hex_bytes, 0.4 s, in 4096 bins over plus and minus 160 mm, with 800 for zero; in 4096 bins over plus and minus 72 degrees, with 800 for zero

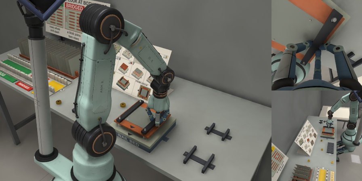R 65 770 887, -7 100 5, 79 9 -60, 16, tips 0 -23 147, 8 10 143, -9 10 143. Base. Camera 853, -2 56 83, 100 4 0

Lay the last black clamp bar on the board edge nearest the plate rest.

800800800800800800DF380072C85384686E8277C685F821800800800
